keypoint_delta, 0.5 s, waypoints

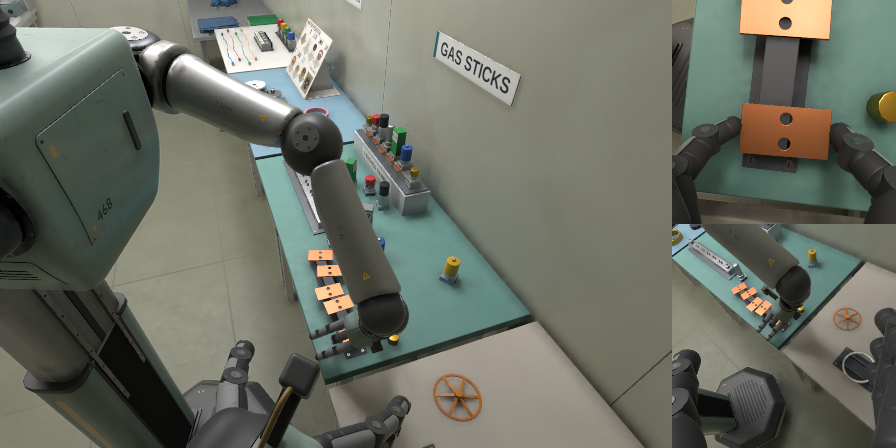R -22 337 152, 28 58 77, 90 13 -42, 126, tips 0 -75 145, 23 74 147, 0 74 147, -23 74 147. L 43 765 479, -19 90 40, 93 3 36, 64, tips 0 43 145, 23 -95 136, 0 -39 147, -23 -95 136. Base. Camera 798, 0 67 75, 100 0 0

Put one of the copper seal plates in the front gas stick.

R500500500 L483457564485499494513500504t500495500i500507504m500506499r500507504 B500500500
